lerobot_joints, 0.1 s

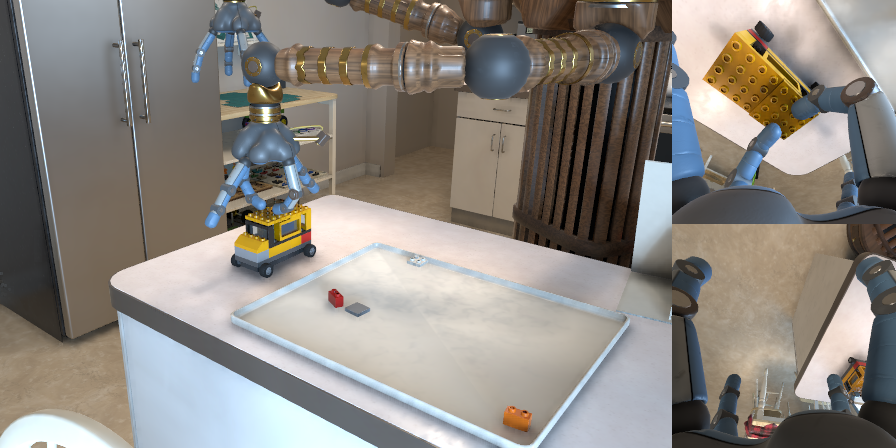R joints 51 106 -84 83 106 -98 -56, 752 -351 1233, 0 0 -100, 0 100 0, 195, tips 0 -110 179, 109 0 179, 0 109 179, -109 0 179. L joints 29 91 -92 74 91 -88 -15, 818 159 1030, 0 0 -100, -50 86 0, 25, tips 0 25 163, 141 0 162, 0 -19 163, -145 0 158. Torso joints 344. Base. Camera 1128 1309 1439, -35 -87 -35, -93 37 1
{"right_j1.pos": 50.5, "right_j2.pos": 106.4, "right_j3.pos": -84.0, "right_j4.pos": 82.6, "right_j5.pos": 105.5, "right_j6.pos": -97.7, "right_j7.pos": -56.0, "right_grip.pos": 100, "right_thumb_x.pos": 0.0, "right_thumb_y.pos": -109.6, "right_thumb_z.pos": 178.9, "right_index_x.pos": 109.4, "right_index_y.pos": 0.0, "right_index_z.pos": 179.0, "right_middle_x.pos": 0.0, "right_middle_y.pos": 109.4, "right_middle_z.pos": 179.0, "right_ring_x.pos": -109.4, "right_ring_y.pos": 0.0, "right_ring_z.pos": 179.0, "left_j1.pos": 29.3, "left_j2.pos": 91.1, "left_j3.pos": -92.2, "left_j4.pos": 74.5, "left_j5.pos": 91.5, "left_j6.pos": -87.9, "left_j7.pos": -14.7, "left_grip.pos": 13, "left_thumb_x.pos": 0.0, "left_thumb_y.pos": 25.3, "left_thumb_z.pos": 162.7, "left_index_x.pos": 141.5, "left_index_y.pos": 0.0, "left_index_z.pos": 161.6, "left_middle_x.pos": -0.1, "left_middle_y.pos": -18.9, "left_middle_z.pos": 163.1, "left_ring_x.pos": -145.5, "left_ring_y.pos": 0.0, "left_ring_z.pos": 157.7, "t1.pos": 344.4, "forward.pos": 0.0, "left.pos": 0.0, "turn_left.pos": 0.0}

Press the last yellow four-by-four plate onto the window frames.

{"right_j1.pos": 50.5, "right_j2.pos": 106.4, "right_j3.pos": -84.0, "right_j4.pos": 82.6, "right_j5.pos": 105.5, "right_j6.pos": -97.7, "right_j7.pos": -56.0, "right_grip.pos": 100, "right_thumb_x.pos": 0.0, "right_thumb_y.pos": -109.6, "right_thumb_z.pos": 178.9, "right_index_x.pos": 109.4, "right_index_y.pos": 0.0, "right_index_z.pos": 179.0, "right_middle_x.pos": 0.0, "right_middle_y.pos": 109.4, "right_middle_z.pos": 179.0, "right_ring_x.pos": -109.4, "right_ring_y.pos": 0.0, "right_ring_z.pos": 179.0, "left_j1.pos": 29.2, "left_j2.pos": 90.5, "left_j3.pos": -92.4, "left_j4.pos": 74.3, "left_j5.pos": 91.0, "left_j6.pos": -87.6, "left_j7.pos": -14.7, "left_grip.pos": 9, "left_thumb_x.pos": 0.0, "left_thumb_y.pos": 20.3, "left_thumb_z.pos": 162.7, "left_index_x.pos": 145.7, "left_index_y.pos": 0.0, "left_index_z.pos": 157.6, "left_middle_x.pos": -0.1, "left_middle_y.pos": -16.0, "left_middle_z.pos": 163.1, "left_ring_x.pos": -145.8, "left_ring_y.pos": 0.0, "left_ring_z.pos": 157.4, "t1.pos": 344.4, "forward.pos": 0.0, "left.pos": 0.0, "turn_left.pos": 0.0}
